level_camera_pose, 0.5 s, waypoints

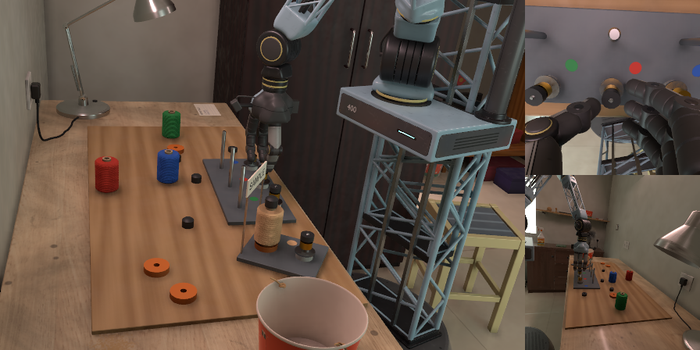R 65 526 1274, 0 100 0, -25 0 97, 30, tips 0 -28 176, 30 25 178, 0 26 179, -30 25 178. Camera 623, 4 41 91, 99 -11 0
R516632568500600500475500597030t500500500i500500500m500500500r500500500

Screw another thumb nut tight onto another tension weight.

R516632568500600500404500527030t500500501
